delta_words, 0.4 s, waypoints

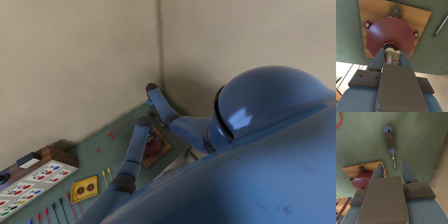R -105 809 581, 0 100 0, 77 0 64, 52. L -133 829 341, 0 100 0, 76 0 64, 43. Base. Camera 960, 0 83 56, 100 0 0

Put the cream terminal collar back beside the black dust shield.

R right 0 L down 1 tipaway 0 open 17 B500500500
